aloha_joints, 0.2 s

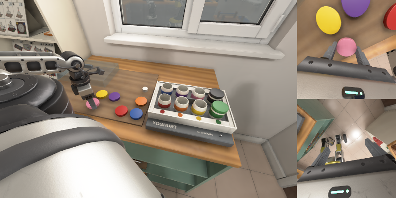R joints 150 70 -120 122 -60 102 -129, 310 -290 285, 0 0 -100, 0 -100 0, 110. L joints 82 124 -103 119 -96 71 -18, 172 519 37, 0 0 -100, -24 -97 0, 57. Torso joints 391. Base. Head 46 45. Camera 97 58 446, 49 50 -71, 72 -70 0
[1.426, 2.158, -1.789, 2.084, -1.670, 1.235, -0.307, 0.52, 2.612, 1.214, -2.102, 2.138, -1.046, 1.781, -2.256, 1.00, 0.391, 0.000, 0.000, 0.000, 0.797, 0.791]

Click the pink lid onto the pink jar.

[1.429, 2.163, -1.651, 2.131, -1.609, 1.361, -0.273, 0.42, 2.612, 1.213, -2.101, 2.136, -1.044, 1.783, -2.257, 1.00, 0.390, 0.000, 0.000, 0.000, 0.797, 0.791]
